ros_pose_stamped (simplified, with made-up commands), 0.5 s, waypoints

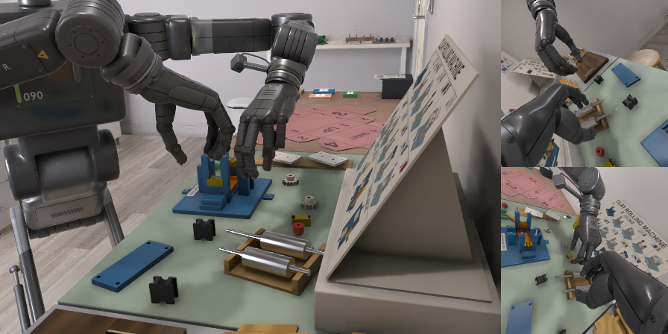R 514 135 192, -10 10 -99, 4 99 9, 28, tips 15 25 124, 21 68 125, 4 69 126, -12 69 122, -27 70 109. L 483 254 133, 11 -12 -99, -55 82 -16, 48, tips 15 -15 125, 24 -78 126, 6 -79 125, -10 -40 66, -21 -39 59. Base. Camera 1129 -95 402, -83 43 -34, 48 88 -5
right_pose: {position: {x: 0.5144, y: 0.1353, z: 0.1916}, orientation: {x: -0.019, y: -0.998, z: -0.047, w: 0.049}}
right_gripper: {position: 0.0283}
right_thumb: {thumb_x: 0.0152, thumb_y: 0.0252, thumb_z: 0.1242}
right_index: {index_x: 0.0208, index_y: 0.0683, index_z: 0.1252}
right_middle: {middle_x: 0.0040, middle_y: 0.0686, middle_z: 0.1255}
right_ring: {ring_x: -0.0124, ring_y: 0.0689, ring_z: 0.1215}
right_little: {little_x: -0.0272, little_y: 0.0705, little_z: 0.1093}
left_pose: {position: {x: 0.4832, y: 0.2541, z: 0.1332}, orientation: {x: -0.294, y: 0.952, z: -0.076, w: 0.035}}
left_gripper: {position: 0.0481}
left_thumb: {thumb_x: 0.0149, thumb_y: -0.0154, thumb_z: 0.1246}
left_index: {index_x: 0.0238, index_y: -0.0781, index_z: 0.1258}
left_middle: {middle_x: 0.0060, middle_y: -0.0789, middle_z: 0.1254}
left_ring: {ring_x: -0.0103, ring_y: -0.0404, ring_z: 0.0660}
left_little: {little_x: -0.0214, little_y: -0.0388, little_z: 0.0594}
base: {forward: 0.0000, left: 0.0000, turn_left: 0.000}

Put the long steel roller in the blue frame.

right_pose: {position: {x: 0.5143, y: 0.1352, z: 0.1916}, orientation: {x: -0.019, y: -0.997, z: -0.047, w: 0.049}}
right_gripper: {position: 0.0287}
right_thumb: {thumb_x: 0.0152, thumb_y: 0.0253, thumb_z: 0.1242}
right_index: {index_x: 0.0207, index_y: 0.0685, index_z: 0.1260}
right_ring: {ring_x: -0.0120, ring_y: 0.0682, ring_z: 0.1216}
right_little: {little_x: -0.0271, little_y: 0.0705, little_z: 0.1093}
left_pose: {position: {x: 0.5547, y: 0.2563, z: 0.0795}, orientation: {x: -0.259, y: 0.955, z: -0.129, w: 0.059}}
left_gripper: {position: 0.0380}
left_thumb: {thumb_x: 0.0149, thumb_y: -0.0225, thumb_z: 0.1235}
left_index: {index_x: 0.0238, index_y: -0.0725, index_z: 0.1246}
left_middle: {middle_x: 0.0060, middle_y: -0.0735, middle_z: 0.1242}
left_ring: {ring_x: -0.0093, ring_y: -0.0404, ring_z: 0.0660}
left_little: {little_x: -0.0207, little_y: -0.0391, little_z: 0.0586}
base: {forward: 0.0001, left: 0.0000, turn_left: 0.000}
